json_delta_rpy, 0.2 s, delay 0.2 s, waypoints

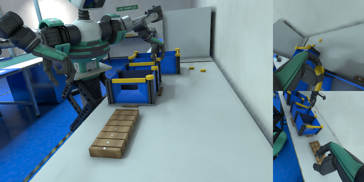R 446 -386 1008, -1 -1 -100, 39 92 -1, 21, tips 15 28 125, 24 64 126, 7 65 125, -10 40 66, -21 39 60. L 393 238 952, -2 1 -100, -25 -97 -1, 28, tips 15 -23 124, 24 -64 125, 6 -68 125, -10 -43 56, -22 -42 51. Base. Camera 1079 -660 1184, -66 66 -35, 73 68 -10

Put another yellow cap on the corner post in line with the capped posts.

{"right": {"position": {"x": 0.4, "y": 0.6, "z": 0.7}, "thumb": {"thumb_x": 0.1, "thumb_y": -0.3, "thumb_z": 0.0}, "middle": {"middle_x": 0.0, "middle_y": -0.6, "middle_z": 0.0}, "ring": {"ring_x": 0.0, "ring_y": 0.1, "ring_z": 0.1}, "little": {"little_x": -0.7, "little_y": 1.0, "little_z": -1.1}}, "left": {"position": {"x": 1.4, "y": -1.5, "z": -8.0}, "rotation": {"roll": 0.0, "pitch": -0.1, "yaw": 0.0}, "grip": 0.14, "thumb": {"thumb_x": 0.2, "thumb_y": -10.2, "thumb_z": -2.0}, "index": {"index_x": -1.3, "index_y": 4.8, "index_z": -0.8}, "middle": {"middle_x": -0.1, "middle_y": 6.1, "middle_z": -2.1}, "ring": {"ring_x": -0.5, "ring_y": 0.6, "ring_z": -0.3}, "little": {"little_x": 0.4, "little_y": 0.0, "little_z": -0.1}}, "base": {"forward": 0.1, "left": 0.1, "turn_left": 0.0}}
